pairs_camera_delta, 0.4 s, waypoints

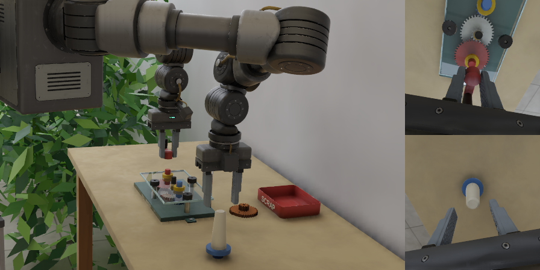R 40 139 1369, -5 96 26, 94 -5 35, 54. L -95 49 1737, -6 96 26, -94 4 -35, 24. Base. Camera 627, 5 -96 -26

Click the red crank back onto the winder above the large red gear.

R: position x=+0 y=+0 z=+0 | L: position x=+1 y=+19 z=+5 rotation rx=+0.1 ry=+0.1 rz=-0.5 grip=-24 | base forward=+0 left=+0 turn_left=+0.0
